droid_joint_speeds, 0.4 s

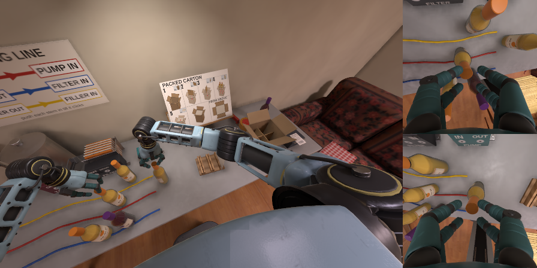R joints 55 1 -68 66 -124 84 -36, 481 69 253, -1 17 -99, 5 -98 -17, 26, tips 19 -21 131, 19 21 131, -19 21 131, -19 -21 131. L joints 20 47 -22 96 -120 95 -77, 452 313 255, -2 -17 -98, -12 -98 17, 24, tips 19 20 131, 19 -20 131, -19 -20 131, -19 20 131. Torso joints 919. Base. Head -23 52. Camera 124 -28 833, 57 -24 -79, -39 -92 0

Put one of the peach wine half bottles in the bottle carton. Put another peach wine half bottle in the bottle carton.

[-0.08, -0.03, -0.02, -0.13, -0.06, -0.12, -0.07, 0.86, 0.000, 0.011, 0.000, 0.000, -0.010, 0.000, 0.000, -0.014, 0.000, 0.000, 0.010, 0.000, -0.04, -0.04, -0.06, -0.11, -0.05, -0.13, -0.07, 0.87, 0.000, -0.015, 0.000, 0.000, 0.010, 0.000, 0.000, 0.013, 0.000, 0.000, -0.013, 0.000, -0.001, 0.000, 0.000, 0.000, 0.00, 0.00]
